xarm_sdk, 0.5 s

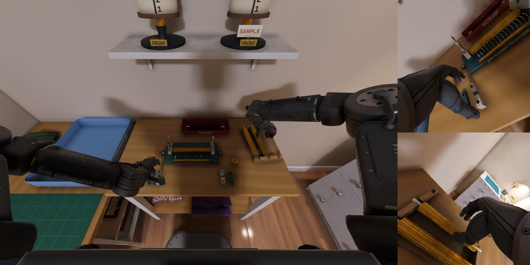R 561 -322 71, -1 0 -100, 12 -99 0, 35, tips 13 15 104, 20 64 105, 5 63 105, -8 34 56, -18 33 50. L 369 183 54, 0 0 -100, -100 -8 0, 74, tips 13 4 104, 20 -83 105, 5 -83 105, -8 -34 56, -18 -33 50. Base. Head 0 49. Camera 132 0 587, 66 0 -75, 0 -100 0
right.set_servo_cartesian([561.3, -322.1, 70.9, 180.0, 0.3, 6.6])
right.set_gripper_position(374)
right.move_thumb(12.7, 15.4, 103.9)
right.move_index(20.0, 63.9, 105.0)
right.move_middle(4.9, 63.1, 105.2)
right.move_ring(-8.1, 33.9, 55.5)
right.move_little(-17.8, 33.0, 50.3)
left.set_servo_cartesian([369.1, 182.7, 54.2, 179.7, -0.1, -85.4])
left.set_gripper_position(782)
left.move_thumb(12.8, 3.9, 104.4)
left.move_index(20.3, -83.1, 104.8)
left.move_middle(5.2, -82.5, 104.9)
left.move_ring(-8.1, -33.8, 55.6)
left.move_little(-18.2, -32.9, 49.7)
base.move(0.0, 0.0, 0.0)
head.move(0.1, 48.8)

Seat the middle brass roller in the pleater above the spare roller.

right.set_servo_cartesian([563.1, -321.8, 36.3, 180.0, 0.0, 5.7])
right.set_gripper_position(376)
right.move_thumb(12.7, 15.5, 104.2)
right.move_index(20.1, 63.1, 105.1)
right.move_middle(4.9, 63.3, 105.3)
right.move_ring(-8.2, 33.2, 55.4)
right.move_little(-17.2, 33.0, 50.4)
left.set_servo_cartesian([369.4, 182.5, 54.3, 179.7, -0.1, -85.5])
left.set_gripper_position(787)
left.move_thumb(13.0, 4.0, 104.4)
left.move_index(20.2, -83.6, 104.8)
left.move_middle(5.1, -82.3, 104.8)
left.move_ring(-8.1, -33.8, 55.7)
left.move_little(-17.9, -32.9, 49.3)
base.move(0.2, 0.0, 0.0)
head.move(0.2, 48.8)
